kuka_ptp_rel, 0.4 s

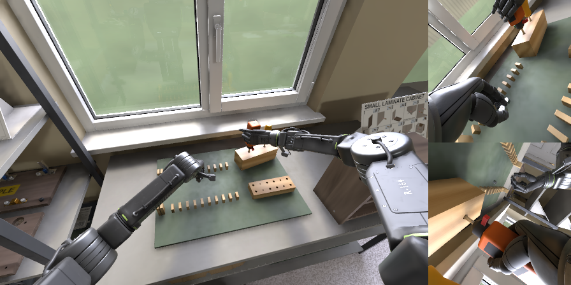R joints 80 44 -122 54 39 40 -30, 702 -295 903, 95 10 -29, -12 99 -6, 21, tips 14 20 104, 17 57 105, 3 50 103, -10 49 102, -23 83 89. L joints 45 6 -58 77 19 -68 38, 573 -54 824, 0 0 -100, -94 33 0, 7, tips 13 -29 104, 20 -47 105, 5 -50 105, -8 -35 49, -18 -34 44. Torso joints 729. Base. Head -12 42. Camera 136 -19 1406, 72 -15 -67, -21 -98 0

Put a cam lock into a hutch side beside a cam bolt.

R: PTP_REL {A1 -0.19, A2 -0.19, A3 0.33, A4 -0.53, A5 -0.47, A6 0.15, A7 0.44}
R: GRIP(6.1)
R: SET_thumb({thumb_x -1.0, thumb_y -1.1, thumb_z 0.3})
L: PTP_REL {A1 -0.02, A2 0.00, A3 -0.02, A4 0.08, A5 -0.05, A6 -0.06, A7 0.04}
L: GRIP(0.0)
